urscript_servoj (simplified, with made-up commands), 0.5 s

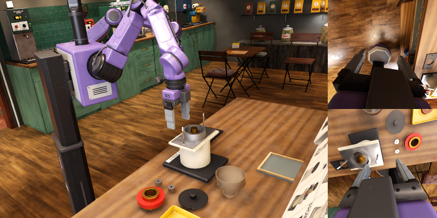R joints 145 4 -80 123 61 -64 -19, 180 -575 236, 1 0 -100, -94 -33 -1, 76. L joints 130 -7 29 64 5 -82 55, 585 35 254, 0 0 -100, 0 -100 0, 94. Torso joints 774. Base. Camera -286 -1295 633, 46 80 -38, 85 -52 -8
right: servoj([2.5326, 0.0686, -1.3964, 2.1535, 1.0628, -1.1218, -0.3244])
right: rq_move(49)
left: servoj([2.2740, -0.1278, 0.5029, 1.1136, 0.0908, -1.4342, 0.9561])
left: rq_move(0)
set_torso([0.774])
set_base([0.000, 0.000, 0.0000])

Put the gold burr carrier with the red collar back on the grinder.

right: servoj([2.5869, 0.4306, -1.5243, 2.1017, 1.0576, -0.8986, -0.7105])
left: servoj([2.2736, -0.1278, 0.5022, 1.1148, 0.0896, -1.4319, 0.9553])
set_base([0.000, 0.000, 0.0001])
